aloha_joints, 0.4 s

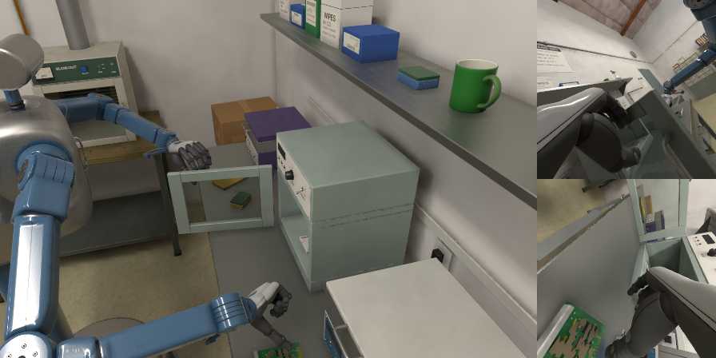R joints -38 54 35 104 -87 45 84, 545 -698 67, 56 -32 -77, 49 87 0, 83, tips 21 -4 177, 22 137 178, 9 62 105, -14 57 94, -31 56 84. L joints 65 55 -88 121 0 13 66, 558 -34 247, 13 -75 -65, -11 64 -76, 56, tips 22 -28 177, 30 -105 178, 6 -106 178, -18 -106 173, -39 -108 155. Torso joints 479. Camera 132 -1372 1051, 42 74 -52, 86 -51 -4
[1.127, 0.956, -1.540, 2.119, 0.001, 0.226, 1.153, 0.41, 0.022, -0.028, 0.177, 0.030, -0.105, 0.178, 0.006, -0.106, 0.178, -0.018, -0.106, 0.173, -0.039, -0.108, 0.155, -0.664, 0.949, 0.617, 1.808, -1.512, 0.779, 1.458, 0.61, 0.021, -0.004, 0.177, 0.022, 0.137, 0.178, 0.009, 0.062, 0.105, -0.014, 0.057, 0.094, -0.031, 0.056, 0.084, 0.479]

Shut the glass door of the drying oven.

[0.980, 0.805, -1.445, 2.233, -0.015, -0.124, 1.084, 0.41, 0.022, -0.028, 0.177, 0.030, -0.105, 0.178, 0.006, -0.106, 0.178, -0.018, -0.106, 0.173, -0.039, -0.108, 0.155, -0.663, 0.950, 0.616, 1.807, -1.513, 0.778, 1.458, 0.61, 0.021, -0.004, 0.176, 0.022, 0.138, 0.178, 0.009, 0.062, 0.105, -0.014, 0.057, 0.093, -0.030, 0.056, 0.084, 0.479]
